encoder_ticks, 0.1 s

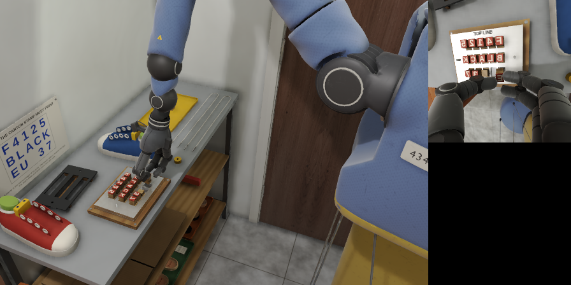R joints 4 132 -68 135 -9 -8 -84, 284 -702 890, 22 -9 -97, -97 -15 -20, 7, tips 0 -16 159, 15 15 160, -15 13 159. Torso joints 687. Base. Camera 856 -39 1670, -64 -47 -60, -61 80 2
2090,3551,1269,3582,1951,1952,1093,7,0,-16,159,15,15,160,-15,13,159,687,0,0,2048

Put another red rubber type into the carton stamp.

2088,3539,1268,3583,1952,1928,1089,5,0,-15,159,15,13,159,-15,13,159,687,0,0,2048
